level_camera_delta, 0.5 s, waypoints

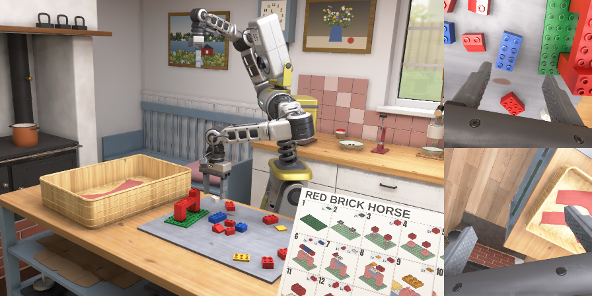R -104 82 1853, 0 100 0, 5 0 -100, 110. L -11 509 1369, 0 100 0, -78 0 62, 64. Base. Camera 618, 1 24 97, 100 -3 0

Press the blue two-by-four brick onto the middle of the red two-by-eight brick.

R500500500 L514545490500508500500 B500500500
